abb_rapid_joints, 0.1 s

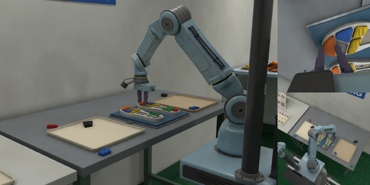R joints -26 34 -38 105 11 59 53, 552 -8 48, 0 -1 -100, -100 6 0, 28. Torso joints 389. Base. Camera -365 1087 382, 63 -75 -20, -76 -65 0
MoveAbsJ [-26.3,34.2,-38.2,104.5,10.6,58.8,53.4], vmax, fine, tool0;
g_MoveTo 27.8;
Set_torso [388.8];
Set_base [0.0,0.0,0.0];

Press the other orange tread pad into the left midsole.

MoveAbsJ [-26.0,34.7,-38.0,104.8,11.2,58.1,53.4], vmax, fine, tool0;
g_MoveTo 17.9;
